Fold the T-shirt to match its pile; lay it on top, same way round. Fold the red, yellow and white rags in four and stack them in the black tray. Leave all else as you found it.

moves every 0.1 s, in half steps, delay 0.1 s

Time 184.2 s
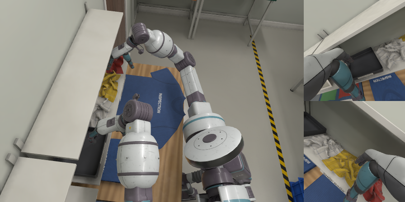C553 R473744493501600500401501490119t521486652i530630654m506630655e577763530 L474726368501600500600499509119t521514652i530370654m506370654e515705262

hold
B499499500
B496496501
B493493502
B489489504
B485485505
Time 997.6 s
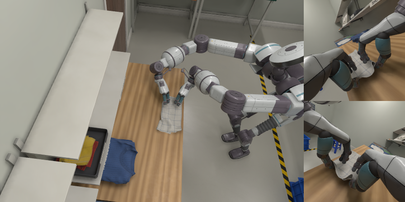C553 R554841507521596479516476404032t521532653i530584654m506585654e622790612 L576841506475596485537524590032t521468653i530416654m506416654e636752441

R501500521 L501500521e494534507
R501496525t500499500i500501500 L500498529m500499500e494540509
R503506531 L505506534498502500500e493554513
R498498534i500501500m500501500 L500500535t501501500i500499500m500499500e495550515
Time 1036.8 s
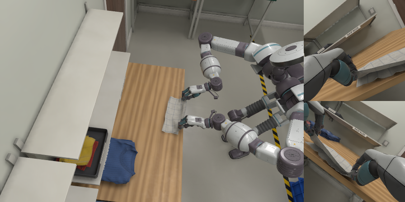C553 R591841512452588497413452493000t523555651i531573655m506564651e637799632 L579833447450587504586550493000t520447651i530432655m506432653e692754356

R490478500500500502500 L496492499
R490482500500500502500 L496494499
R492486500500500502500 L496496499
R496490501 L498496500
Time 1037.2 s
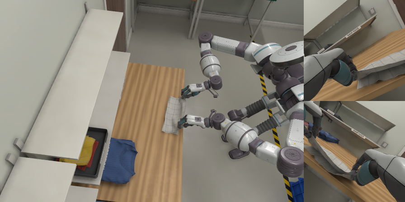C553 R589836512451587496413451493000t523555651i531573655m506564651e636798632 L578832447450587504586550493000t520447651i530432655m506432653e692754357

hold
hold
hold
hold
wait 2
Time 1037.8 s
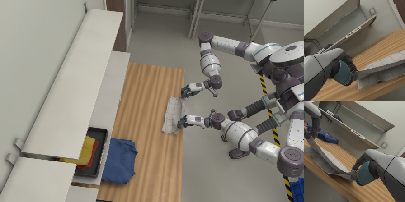C553 R589836512450587496414450493000t523555651i531573655m506564651e636798632 L578831447450587504586550493000t520447651i530432655m506432653e692754357

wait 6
R502504500
R504508499e497498497
R506512499
R506516499500500498500
R508520500
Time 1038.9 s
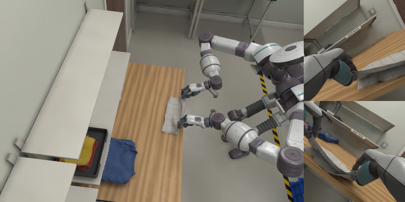C553 R590837512450587496414450493000t523555651i531573655m506564651e636798632 L578832447450587504586550493000t520447651i530432655m506432653e692754357

R511524498500500498500
R513526499500500498500
R512524501
R510522500500500498500
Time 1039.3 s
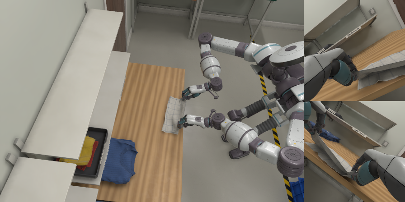C553 R592843512452588497413452493000t523555651i531573655m506564651e637801632 L578831447450587504586550493000t520447651i530432655m506432653e692754357

R508518500e498502498
R506514499500502498500 Le497496503
R504510501t501516493
R502506500500500498500t500510496i498487496m500500501
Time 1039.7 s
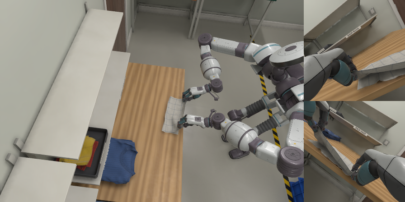C553 R594846512453588497412452493000t523555651i531573655m506564651e637802631 L578832447450587504586550493000t520447651i530432655m506432653e692753357

R502502502t499498500i498493498m500504502
Rt498488503i499499500m500508503
Rt499487502i499500499m500509502
Rt499489502i500502500
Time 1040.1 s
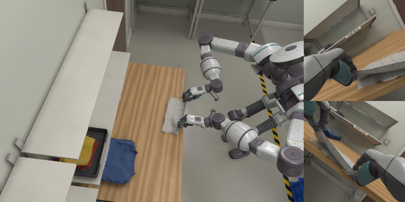C553 R594847512453588497412453493000t522551652i530572655m506568653e637802631 L578831447450587504586550493000t520447651i530432655m506432653e692753357

R500498500t500496500m500502500
hold
Rt500499500i500502500m500501500
Ri500502500m500502500
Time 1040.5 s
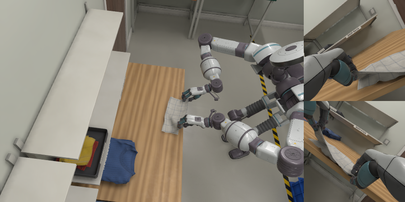C553 R594846512453588497412453493014t521541653i530575654m506575654e637802631 L578831447450587504586550493000t520447651i530432655m506432653e692753357

hold
R502498500t500497500i500503500m500504500
Ri500503500m500503500
hold
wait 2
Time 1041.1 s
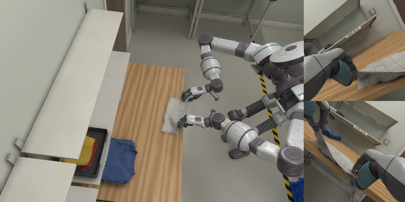C553 R594846512453588497412453493020t521538653i530578655m506578654e637802631 L578831447450587504586550493000t520447651i530432655m506432653e692753357

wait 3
R502496502
R502494502
R502492502
R502492500
R502496500
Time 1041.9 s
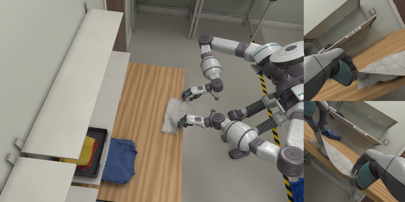C553 R595845512453588497412453493020t521538653i530578655m506578654e637801632 L578831447450587504586550493000t520447651i530432655m506432653e692753357

hold
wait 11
R498500498
R497500495
R495500493
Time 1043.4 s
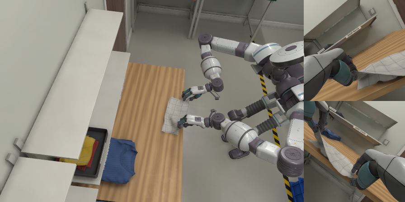C553 R595845512453588497412453493020t521538653i530578655m506578654e637801632 L578831447450587504586550493000t520447651i530432655m506432653e692753357

R495500495
R497500497
hold
Rt500501500i500499500m500499500
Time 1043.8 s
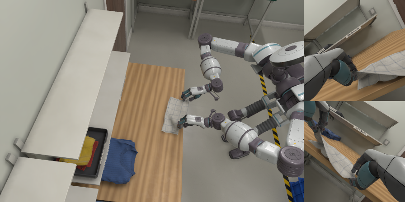C553 R594845511453588497412453493020t521538653i530578655m506578654e636801630 L578831447450587504586550493000t520447651i530432655m506432653e692753357

Rt500504500
Rt501507498i500496499m500498499
R500502500t500502500i500498500m500498500
R498502500t500503499i500498500m500499500
Rt500498501i500501501
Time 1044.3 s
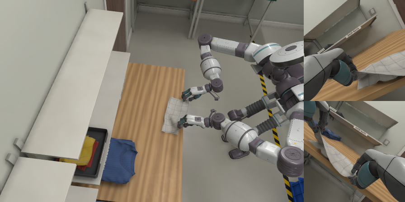C553 R594845511453588497412453493013t522542653i530575654m506576654e636802630 L578831447450587504586550493000t520447651i530432655m506432653e692753357

Rt500500501i500498500m500497500
Rt500505499i500496499m500498500
Rt500501500i500498500m500499500
Rm500499500
Rt500499501i500500501
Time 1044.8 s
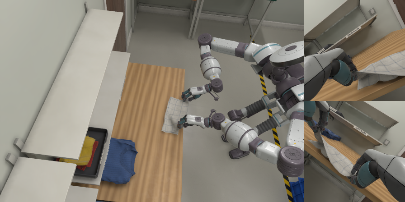C553 R594845511453588497412453493009t522545653i530573654m506574654e636802630 L578831447450587504586550493000t520447651i530432655m506432653e692753357

Ri500499500m501500500
R498500500t500506499i500496499m500498500
Rt500501500i500499500m500500501
Rm500498500
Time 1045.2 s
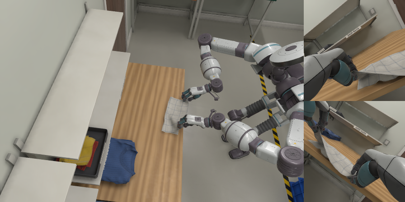C553 R593845511453588497412453493005t522546653i530571654m506573654e636802630 L578831447450587504586550493000t520447651i530432655m506432653e692753357

Rt500499500i500499500m500499500
Rt500501500
Rt500506498i500496498m500498499
Rt500502500i500497500m500497500
R498502500t500503500i500497500m500495500
Ri500498501
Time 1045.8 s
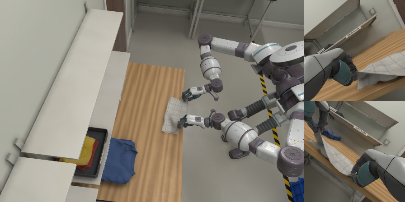C553 R593845511453588497412453493000t522549652i530568654m506570654e636802630 L578831447450587504586550493000t520447651i530432655m506432653e692753357

Rt500503500i500496500m500495500
Rt500504500i500495500m500495500
Ri500494499m500495500
Rt500505500i500494499m500496500
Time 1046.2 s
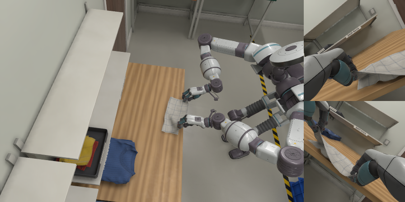C553 R593845511453588497412453493000t521549654i530566655m506564655e636802630 L578831447450587504586550493000t520447651i530432655m506432653e692753357

Rt501507498i500494498m500498499
Rt502517494i499487495m500496497
Rt503527489i499481492m501493496
Rt503528489i498480492m501493497
hold
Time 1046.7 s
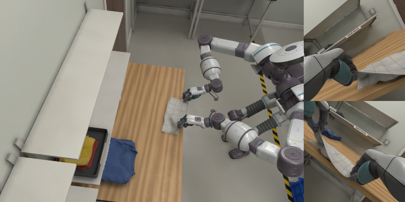C553 R593845511453588497412453493000t521552653i532564655m506560653e636802630 L578831447450587504586550493000t520447651i530432655m506432653e692753357

Rt504525490m500493497
R498500500
hold
Rt507528489
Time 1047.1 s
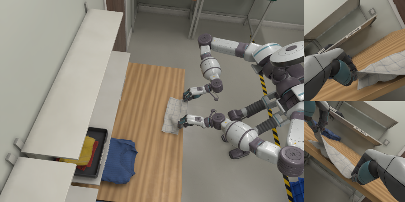C553 R594845511453588497412453493000t517550654i525563655m506560654e636802630 L578831447450587504586550493000t520447651i530432655m506432653e692753357

Ri503482493
R502500500
hold
Rt507529489m501493496
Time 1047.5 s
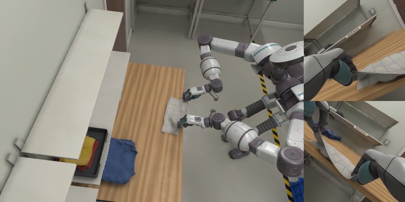C553 R593845511453588497412453493000t517549654i525562654m506560654e636802630 L578832447450587504586550493000t520447651i530432655m506432653e692753357

hold
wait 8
R498496500
R496494499 L498498502
R494490501500500502500
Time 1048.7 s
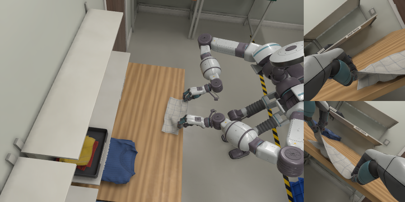C553 R593845511453588497412453493000t517549654i526562654m506560654e636802630 L578831447450587504586550493000t520447651i530432655m506432653e692753357

R492486500 L496498501500500502500
R490482500500500502500 L496498501
R490482500 L496496501
R490482500500500502500
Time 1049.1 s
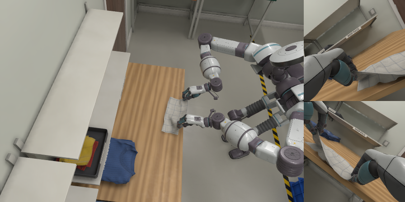C553 R591841511452588497412452493000t517549654i526562654m506560654e636800630 L577831447450586504586551493000t520447651i530432655m506432653e691753357

R489480502e496486501 L496496501
R489480502500500502500e496484501 L496496501500500502500
R488480499500500502500 L496496501
R490482500500500502500 L496496501
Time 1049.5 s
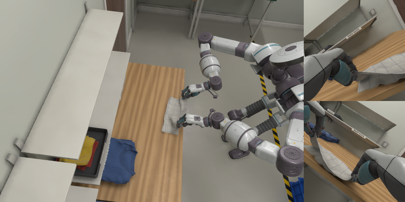C553 R588837511451587497413451493000t517549654i526562654m506560654e635798631 L576830447449586504586551493000t520447651i530432655m506432653e691753357

R492484500500500502500
R494488501 L498498500
R494492499 L498498500
R496496499
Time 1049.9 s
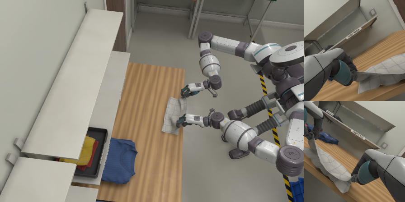C553 R587834511450587496413450494000t517549654i526562654m506560654e635797631 L575830447449586504586551493000t520447651i530432655m506432653e691753357

hold
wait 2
R496496501500500502500 L498498502500502500500
R491490502 L494494501
R485482503500500502500 L488488499502504502500
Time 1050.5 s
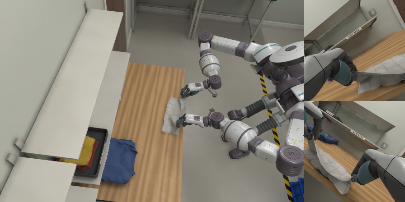C553 R586833511450587496414450494000t517549654i526562654m506560654e635796631 L575829447449586504586551493000t520447651i530432655m506432653e691753357

R481478502500498502500 L484484498501504504500e500494502
R477472501499498504500i503483493 L480480498500506502500
R475466503499498506500 L478476499500506502500
R472466504e497480503 L478474499502506502500
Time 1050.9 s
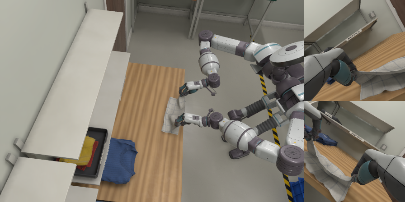C553 R582828511448585496415448493000t518549654i527561654m506560654e635793632 L571825447448585506584553489000t520447651i530432655m506432653e691750358

R473464502501500504500e495480505 L478472497501504504500
R475462501501500504500e496482501 L479470495501504504500
R475460501499500506500e498482502 L478468497501504504500
R477462501499500506500 L480470498501502504500
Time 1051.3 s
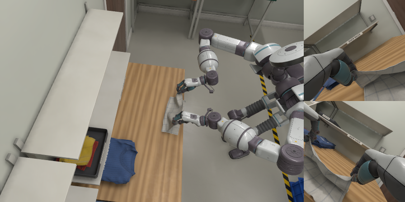C553 R576820512445584496417445492000t518550654i529561654m506560654e634789632 L566819446445583509582555487000t520447651i530432655m506432653e691748358

R477462503 L479468495501502504500e499488504
R477460501499498504500 L477466493501502504500e499482506
R478460499499498506500 L479464495501500504500
R478456499499500506500 L479464495501500504500
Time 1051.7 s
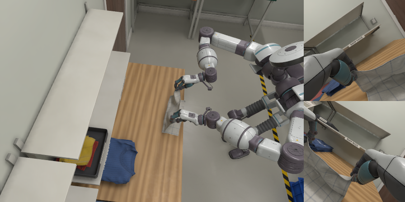C553 R570811512443582495419443492000t518550654i529561654m506560654e634786633 L561812445443582510580558486000t520447651i530432655m506432653e691745359

R476456497499500504500e494482492 L477460493501500504500
R477456495501500504500e492478492 L477456493501500504500
R479454493501500506500e491476494 L477454491501500506500
R481454492499500506500 L480456489
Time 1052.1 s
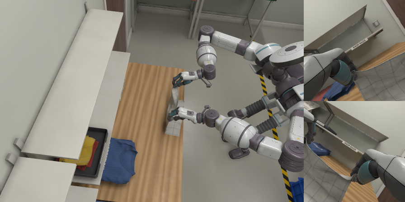C553 R566803511440580495420440492000t518550654i529561654m506560654e633783631 L557804444441580510579560487000t520447651i530432655m506432653e691743360

R483454492499500506500 L484456490501500504500
R488456491 L486456489501500506500e506484501
R490456490499500504500 L490458488
R493454486499500506500 L493456486501500504500
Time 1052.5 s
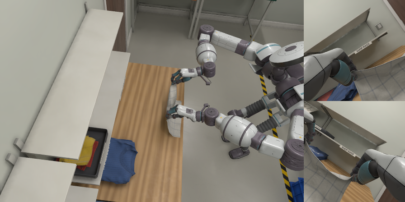C553 R562792509438578494422437493000t518550654i529561654m506560654e630778629 L552794442438578511576563487000t520447651i530432655m506432653e692738360

R496456483 L495456485501500504500e514500491
R493464484499500504500 L493464484501500504500e510506492
R492476490501500504500 L492478488e506510493
R487500495501500504500 L487498495502500502500
